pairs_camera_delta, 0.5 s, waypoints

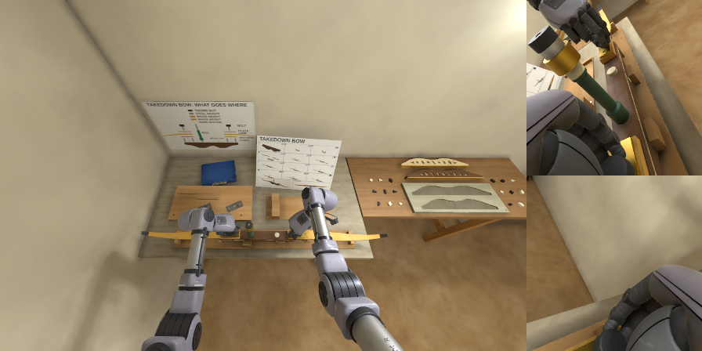R 159 255 848, 1 53 85, -82 49 -29, 24, tips 14 28 124, 22 67 125, 5 66 124, -11 40 62, -27 37 56. L -152 256 848, -1 53 85, -98 17 -12, 23, tips 16 -28 124, 22 -66 125, 5 -65 125, -11 -40 63, -27 -37 57. Base. Head 0 58. Camera 968, 0 -53 -85

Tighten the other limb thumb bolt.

R: position x=-2 y=+1 z=+0 rotation rx=+0.3 ry=+33.6 rz=+54.7 grip=-14 thumb thumb_x=+1 thumb_y=+10 thumb_z=-3 index index_x=-1 index_y=-6 index_z=-1 middle middle_x=+0 middle_y=-4 middle_z=-1 ring ring_x=+0 ring_y=+0 ring_z=-3 little little_x=+0 little_y=+1 little_z=-3 | L: position x=+1 y=+0 z=+0 rotation rx=-0.2 ry=+34.1 rz=+54.2 grip=-14 thumb thumb_x=+1 thumb_y=-12 thumb_z=-3 index index_x=+0 index_y=+5 index_z=-1 middle middle_x=+0 middle_y=+6 middle_z=-2 ring ring_x=+0 ring_y=+0 ring_z=-4 little little_x=+0 little_y=+0 little_z=-3
